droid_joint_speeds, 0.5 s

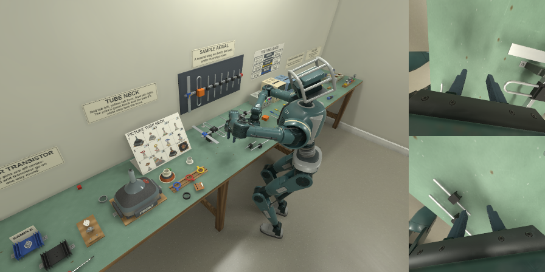R joints 84 30 -98 121 -101 84 -129, 337 -68 87, 1 0 -100, 66 -75 1, 44. L joints 102 33 -111 104 -83 73 -44, 442 118 126, 1 -1 -100, 93 -38 1, 44. Torso joints 350. Base. Camera 63 1354 1113, 35 -72 -60, -90 -44 1

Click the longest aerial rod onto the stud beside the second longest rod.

[-0.11, -0.26, -0.23, 0.25, -0.27, -0.05, -0.13, 0.60, 0.00, 0.00, 0.00, 0.00, 0.00, 0.00, 0.00, 0.60, 0.002, 0.000, 0.000, 0.000]
